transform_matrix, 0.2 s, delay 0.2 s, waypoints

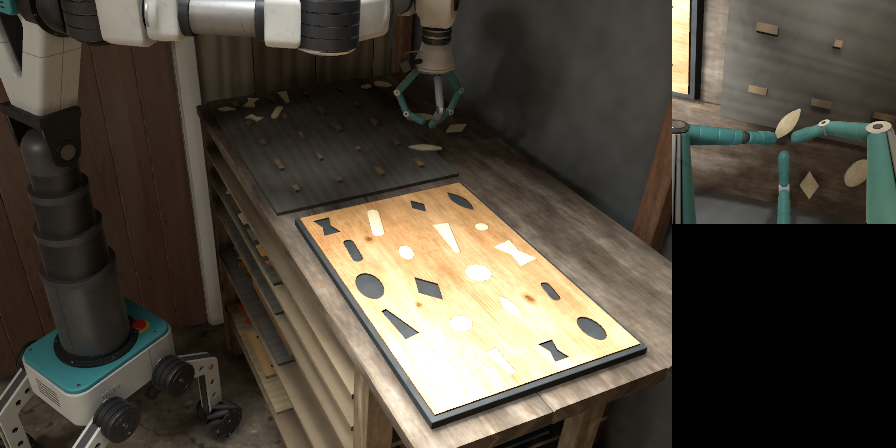R 574 -550 46, -3 -3 -100, 75 66 -4, 21, tips 0 -17 167, 15 9 168, -15 9 167. Base. Camera -639 -1201 716, 67 50 -56, 60 -80 0
matrix: -0.657 0.753 -0.030 0.574 0.753 0.657 -0.031 -0.550 -0.004 -0.043 -0.999 0.046; gripper: 0.021; thumb: 0.000 -0.017 0.167; index: 0.015 0.009 0.168; middle: -0.015 0.009 0.167
base: 0.000 0.000 0.000

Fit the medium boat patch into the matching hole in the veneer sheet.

matrix: -0.657 0.753 -0.026 0.572 0.754 0.657 -0.026 -0.555 -0.003 -0.037 -0.999 0.043; index: 0.015 0.009 0.167; middle: -0.015 0.008 0.167
base: 0.001 0.001 0.010
